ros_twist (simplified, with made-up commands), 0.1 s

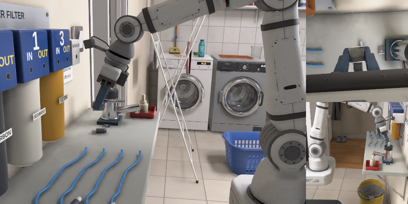R 577 -51 97, 38 -4 -92, -3 -100 3, 30. Camera 424 739 311, 0 -97 -25, -100 -1 3

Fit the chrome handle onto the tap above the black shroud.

twist: {linear: {x: -0.007, y: -0.196, z: 0.135}, angular: {x: -0.10, y: 0.12, z: -0.08}}
gripper: {position: 0.000}
